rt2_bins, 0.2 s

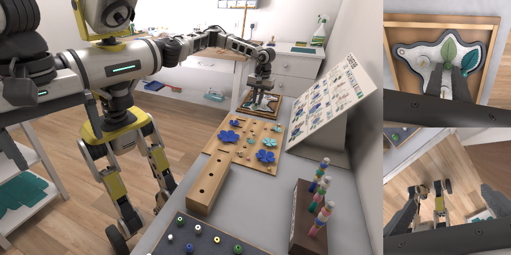R 352 -247 238, 0 0 -100, 0 -100 0, 110. L 295 541 36, 0 0 -100, -99 -15 0, 16. Base. Camera 705 -268 457, -61 57 -56, 68 73 0

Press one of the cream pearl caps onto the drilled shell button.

0 128 128 128 128 128 128 0 132 119 144 128 128 128 204 128 128 128
